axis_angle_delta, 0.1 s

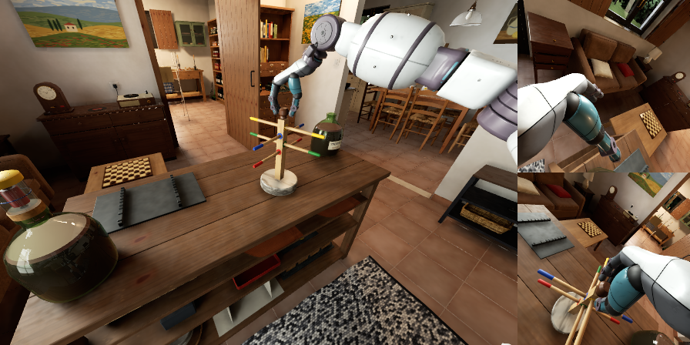R 830 -435 343, 0 -1 -100, 92 40 0, 40, tips 21 27 153, 34 88 155, 9 88 154. L 649 532 359, 78 -36 -51, -23 -92 31, 119, tips 21 14 152, 30 -130 154, 6 -130 154. Base. Camera 243 -39 525, 75 -37 -55, -44 -90 0

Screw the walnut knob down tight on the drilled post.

right position: 0.0 -0.1 -0.1; rotation: 0.03 0.01 1.00 21.5; gripper: 4.0; thumb: 0.0 0.0 0.0; index: 0.0 0.0 0.0; middle: 0.0 0.0 0.0
left position: 0.0 0.0 0.0; index: 0.0 0.0 0.0; middle: 0.0 0.0 0.0
base: 0.0 0.0 0.0
